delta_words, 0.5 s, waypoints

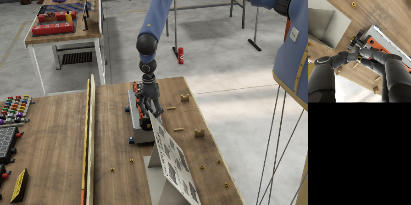R -62 909 1362, 0 100 0, -66 0 75, 4, tips 0 -15 159, 15 9 160, -15 13 161. Base. Camera 1081, -3 52 85, 100 5 0

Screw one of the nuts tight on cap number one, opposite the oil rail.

R left 1 down 1 away 6 cw 49 close 4t500508496i500496497m500493496 B500500500
